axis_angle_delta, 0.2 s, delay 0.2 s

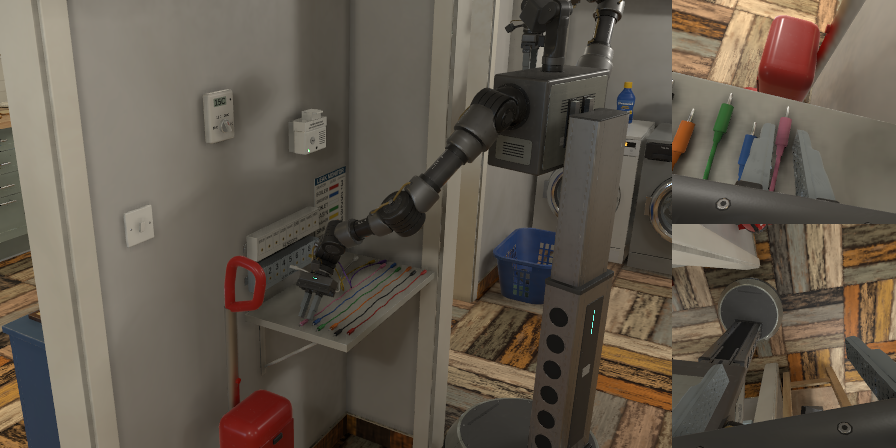R 280 -251 666, 0 0 -100, 34 -94 0, 110. L 372 686 25, -18 62 -77, 96 28 -1, 19. Base. Camera -1027 1897 966, 68 -65 -34, -69 -73 0

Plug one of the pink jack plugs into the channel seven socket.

left position: -0.2 0.8 -1.0; rotation: -0.16 -0.35 -0.92 0.1
base: 0.0 0.0 0.0
